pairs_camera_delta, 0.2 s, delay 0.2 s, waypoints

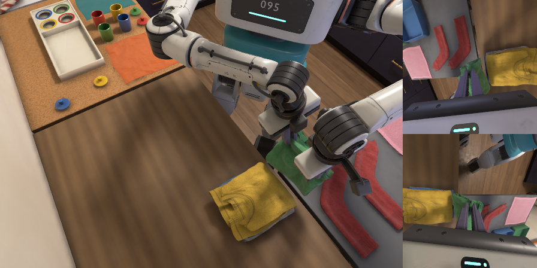R 236 10 718, 29 41 86, 84 -54 -3, 10. L 289 91 653, 27 37 89, -85 53 4, 8. Base. Camera 808, -1 -51 -86

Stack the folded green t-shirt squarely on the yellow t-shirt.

R: position x=-5 y=+15 z=+15 rotation rx=+0.1 ry=+3.6 rz=+4.5 grip=-4 | L: position x=-15 y=+16 z=+8 rotation rx=+0.1 ry=+3.5 rz=+5.1 grip=-2 | base forward=+0 left=+0 turn_left=+0.0
